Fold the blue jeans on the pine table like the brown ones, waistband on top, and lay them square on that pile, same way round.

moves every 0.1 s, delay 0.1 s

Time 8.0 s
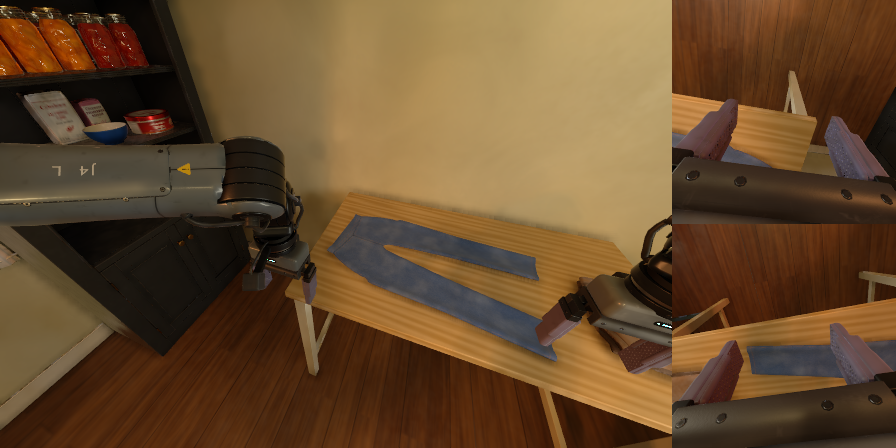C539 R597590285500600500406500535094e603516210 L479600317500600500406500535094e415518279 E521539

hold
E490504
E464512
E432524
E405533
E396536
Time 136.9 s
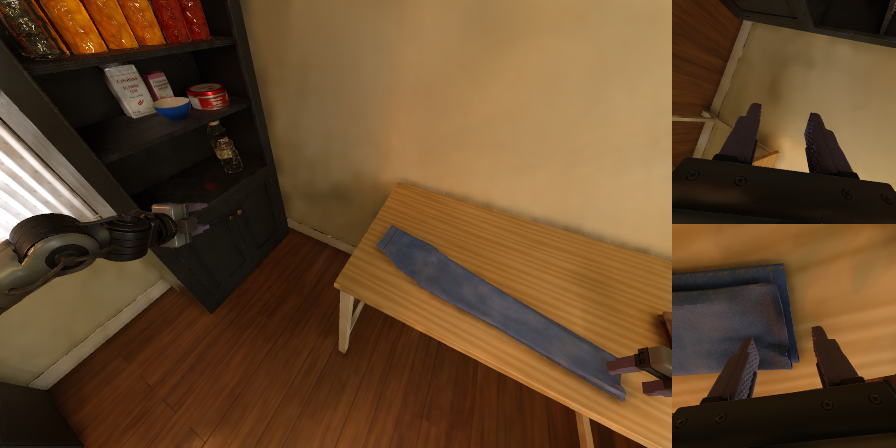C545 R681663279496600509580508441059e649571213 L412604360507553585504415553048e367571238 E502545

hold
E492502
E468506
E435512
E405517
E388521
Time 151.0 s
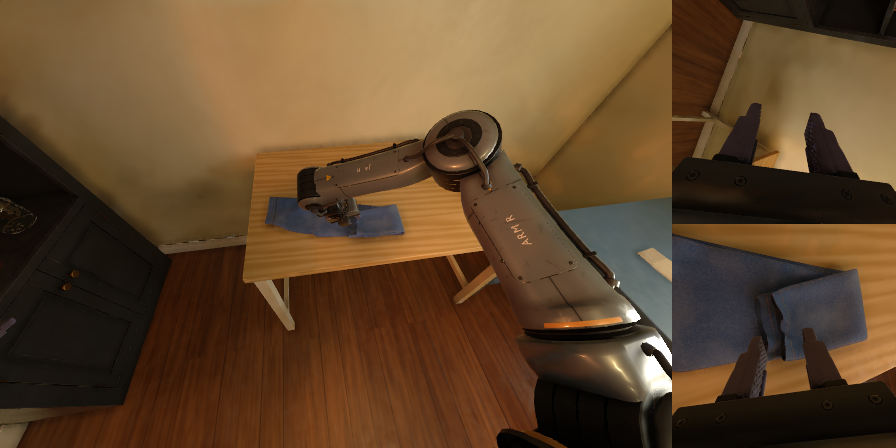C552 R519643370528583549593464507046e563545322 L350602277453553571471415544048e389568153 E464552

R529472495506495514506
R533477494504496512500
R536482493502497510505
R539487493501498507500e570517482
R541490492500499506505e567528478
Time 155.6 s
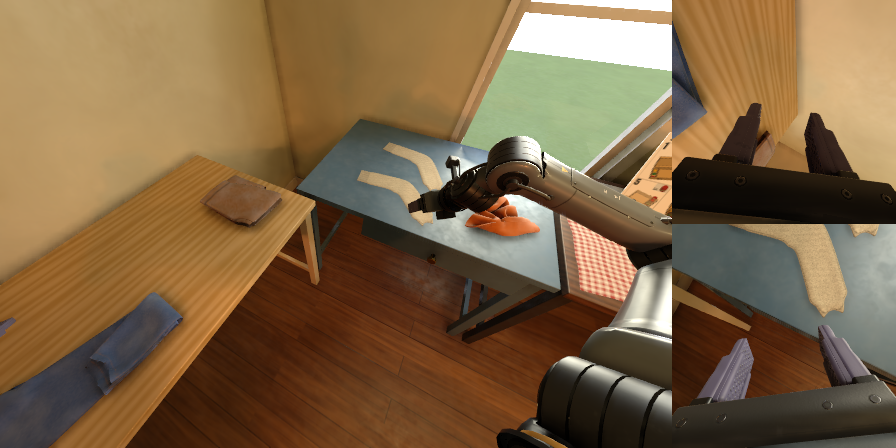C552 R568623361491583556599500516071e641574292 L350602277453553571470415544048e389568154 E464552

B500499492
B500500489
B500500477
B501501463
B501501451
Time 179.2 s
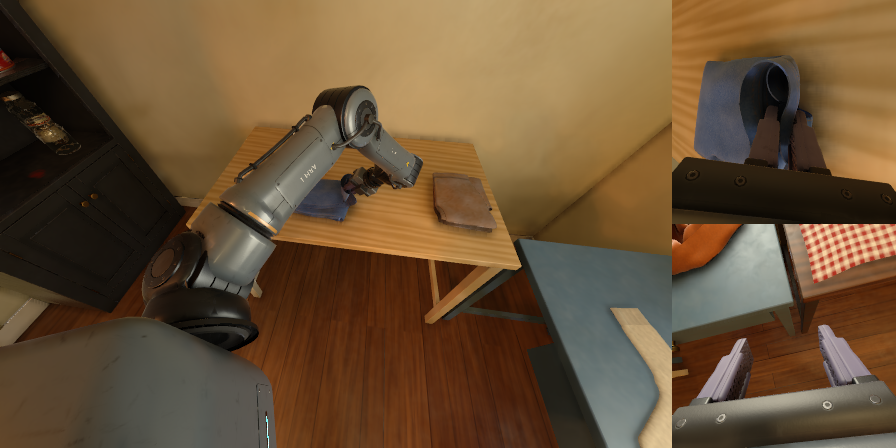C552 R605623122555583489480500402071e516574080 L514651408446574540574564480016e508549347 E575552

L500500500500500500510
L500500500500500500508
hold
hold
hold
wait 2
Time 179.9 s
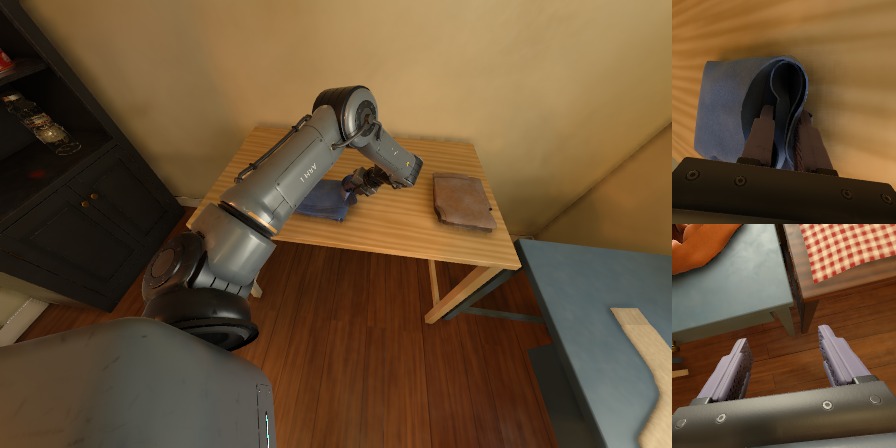C552 R605623122555583489480500402071e516574080 L514651408446574540574564480024e508549347 E575552

hold
L500500500500500500506
L500499500
hold
L503498498
L508496496
L512494495501501498500
L514493494502502496500
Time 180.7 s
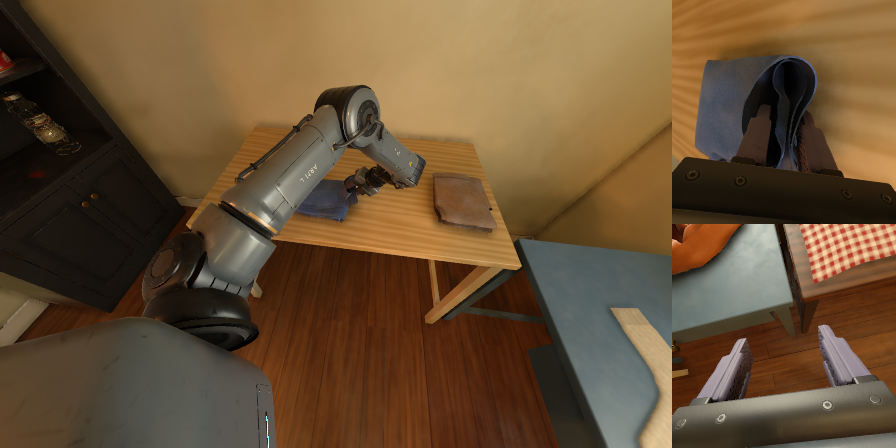C552 R605623122555583489480500402071e516574080 L517649407447575541575563480030e508548346 E575552

L516492493503503494500e489488503
L517491492503504492500e484488507
L517488490503504491503e483485506
L516485488503504490508
L513482487503504489500
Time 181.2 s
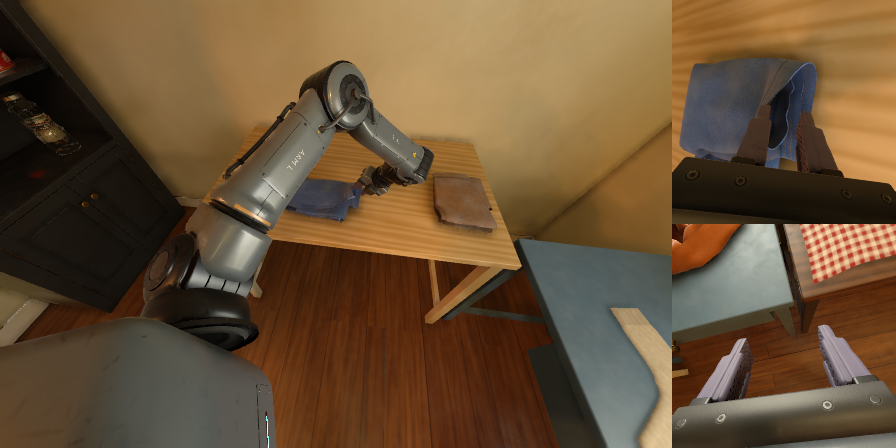C552 R605623122555583489480500402071e516574080 L526643402462579548582553478030e500540348 E575552

L510479487503503488512
L506479490501502489500
L503481492500501491500
L501489496500500495500
L500497499
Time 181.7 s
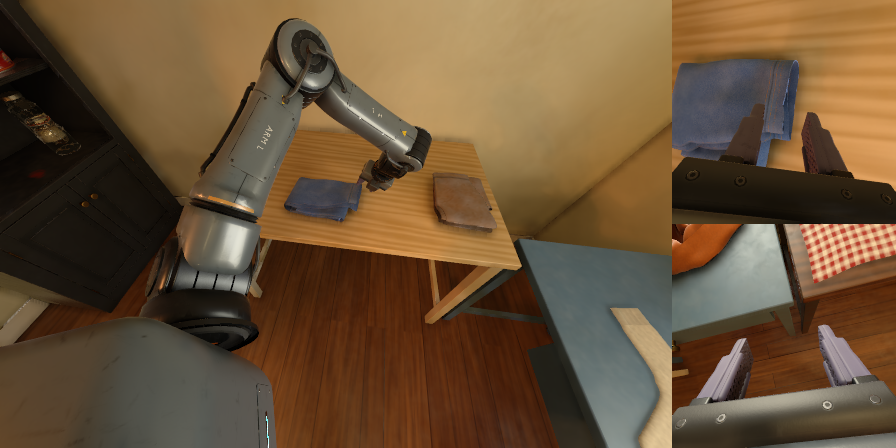C552 R605623122555583489480500402071e516574080 L529633397479583552590538476042e487530350 E575552

hold
hold
L500500500
L499500500499500499505
L492501501496500498500
L483503502493499497514
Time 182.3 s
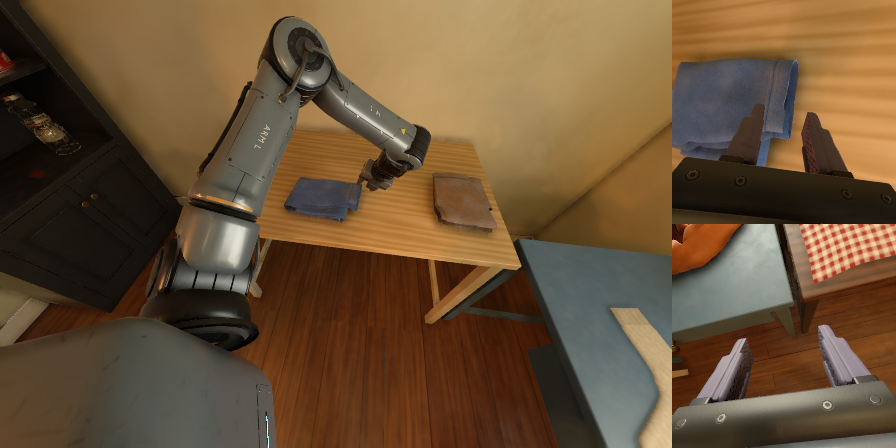C552 R605623122555583489480500402071e516574080 L528633397479584550590537476042e484530351 E575552

L474505503490498495500
L469507503487498494520
L467509503486498494500
L467510503486497494508
L468511502486497494500
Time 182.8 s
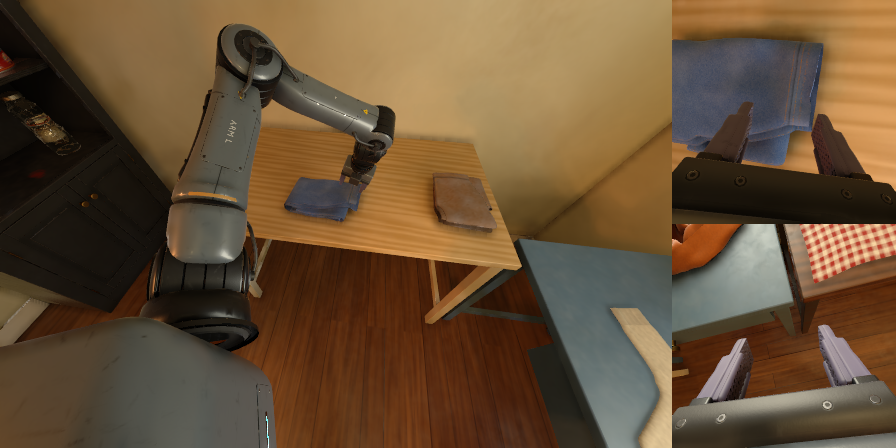C552 R605623122555583489480500402071e516574080 L513637398487594530594522473071e458537359 E575552

L469512502486498494508
L470514502486498494500
L471514502487498494504
L477511501490498495500
L484508501493499497500
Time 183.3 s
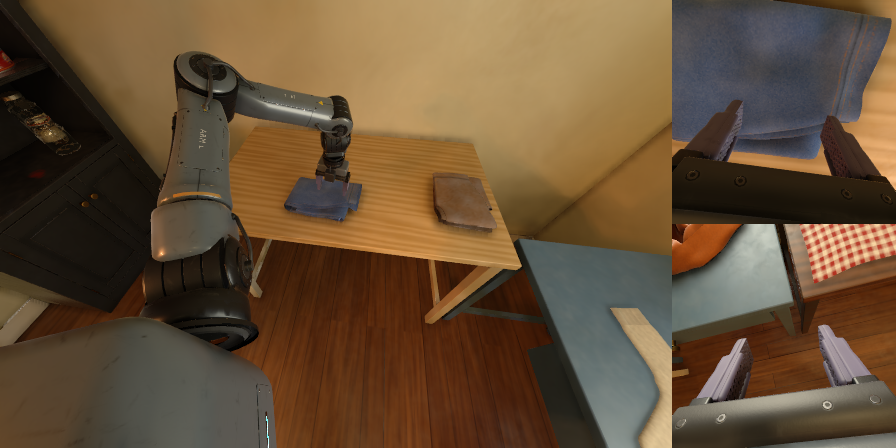C552 R605623122555583489480500402071e516574080 L497644399498600505596503474084e441543359 E575552

L492510501
L497513501
L499515500
L500515500
L501513500
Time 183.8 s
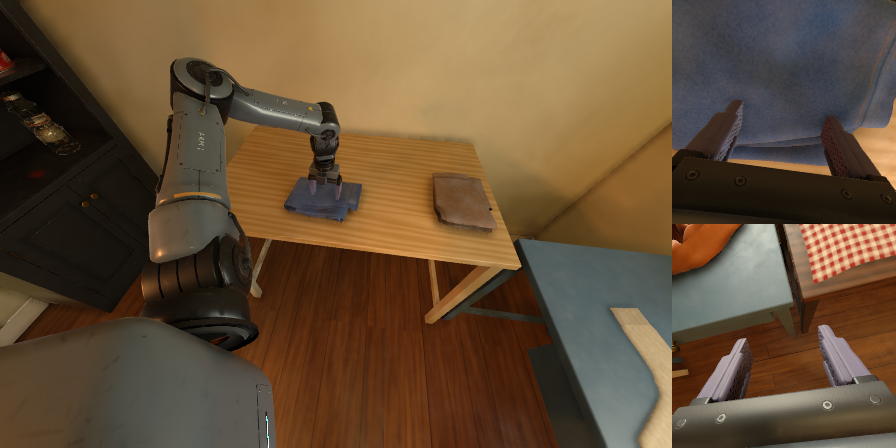C552 R605623122555583489480500402071e516574080 L493651399500600500596500474084e441546360 E575552

L500511500
L500510500
L500509500
L500506500
L500505500
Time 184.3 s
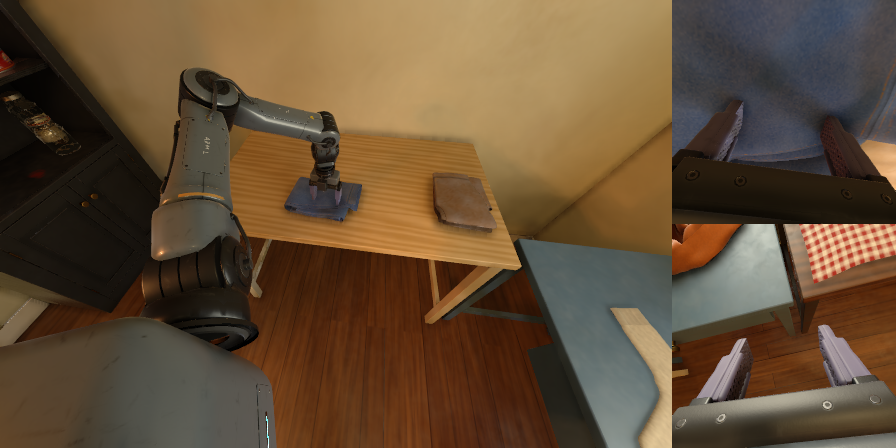C552 R605623122555583489480500402071e516574080 L494656399500600500596500474084e441549361 E575552

hold
L500504499
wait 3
L500505499
L500506500
hold
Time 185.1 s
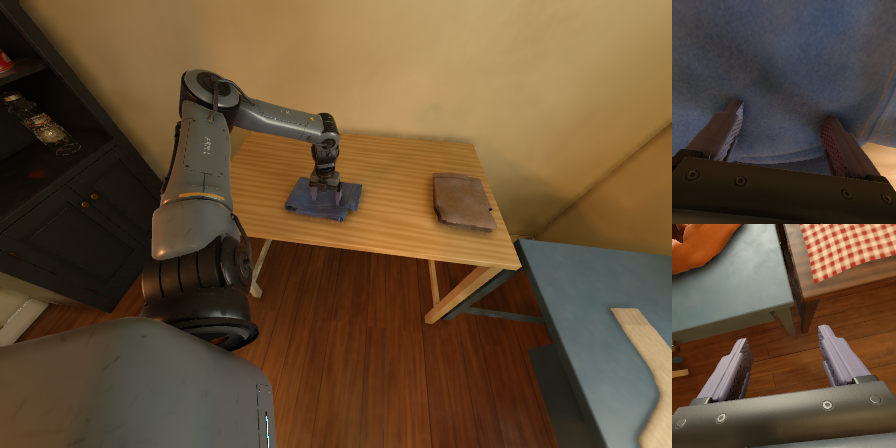C552 R605623122555583489480500402071e516574080 L494657399500600500596500474084e442550361 E575552

hold
hold
L500505499500497500500
L500505498500495500500
L500505497500493500500
L500505496500490500500
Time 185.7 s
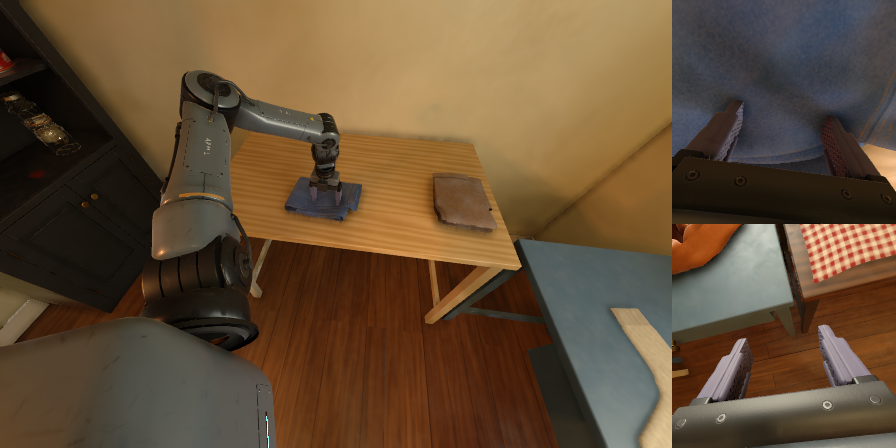C552 R605623122555583489480500402071e516574080 L494657399500600500598500478083e441550361 E575552

L500506496500489500500
L500506495500489500500
L500505494499489500500
L500505494499490500500
L500506494499490500500
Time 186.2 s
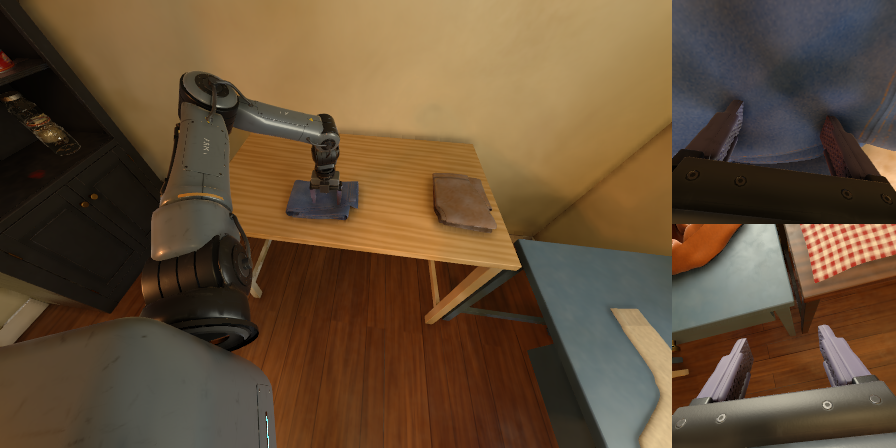C552 R605623122555583489480500402071e516574080 L494657398500600501600500497083e440551361 E575552

L500506494499489501500
L500505493499489501500
L500505493500489500500
L500506494500491500500
L500506495499494500500
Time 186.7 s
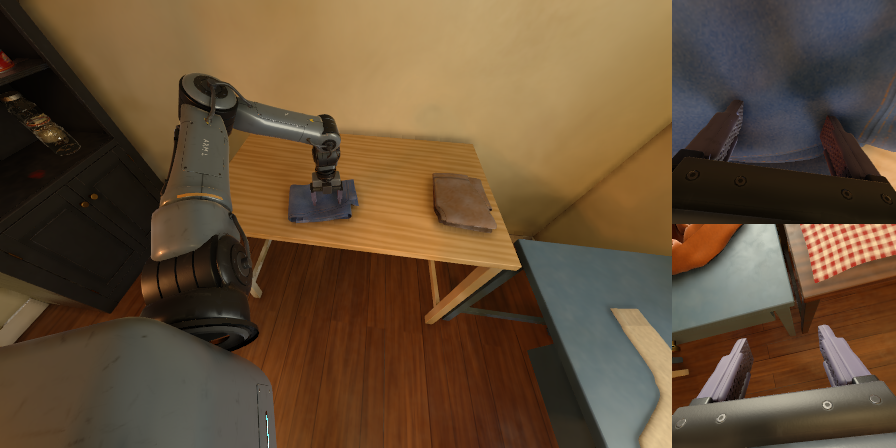C552 R605623122555583489480500402071e516574080 L495657397500600501599500515083e440551361 E575552

hold
hold
hold
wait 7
L500505495499496500500
L500505494499493500500
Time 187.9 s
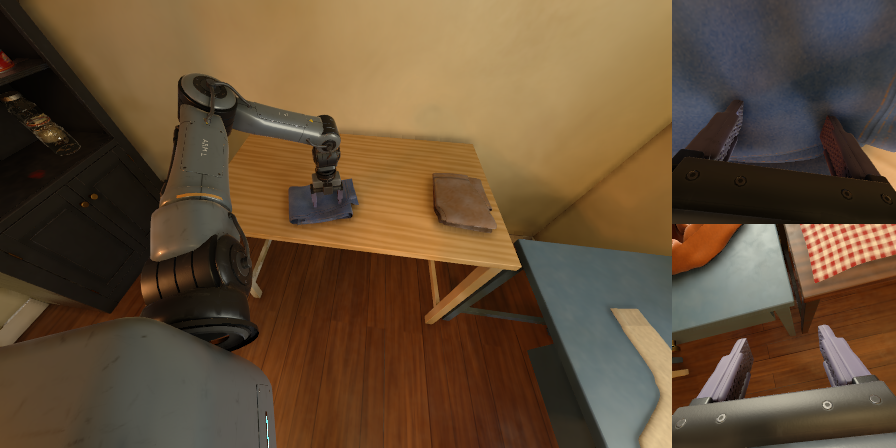C552 R605623122555583489480500402071e516574080 L495657396500600500598500520083e440551361 E575552

L500506493500490500500
L501506492500488500500
L501505491499487500500
L501505490499487500500
L501506490499487500500
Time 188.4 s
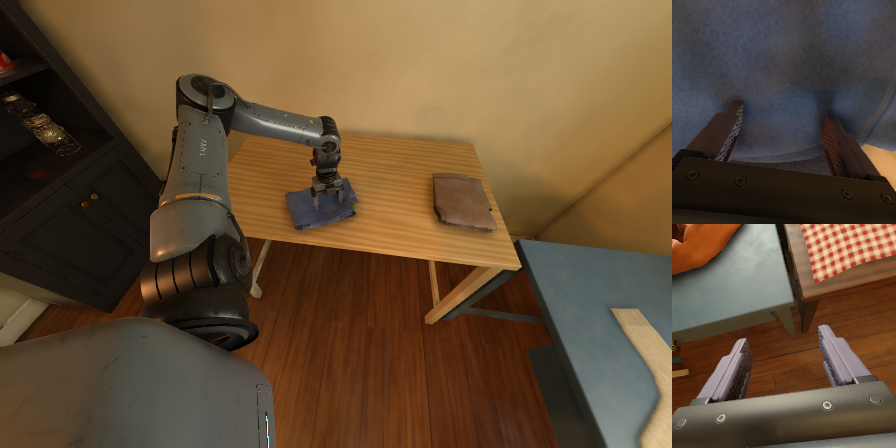C552 R605623122555583489480500402071e516574080 L496656394500600501592499539083e439551361 E575552

L500506490499487500500
L500505490499487501500
L501505489499487501500
L501506489499487500500
L501506489499487500500
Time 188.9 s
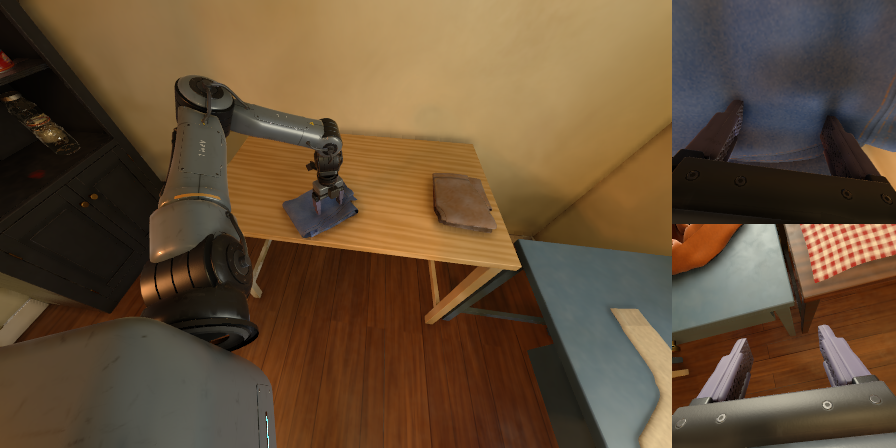C552 R605623122555583489480500402071e516574080 L496657390500600501580500559083e438552360 E575552

L501505489499487500500
L502506488499487500500
L501506488499487500500
L501505487499488500500
L501506487499488500500
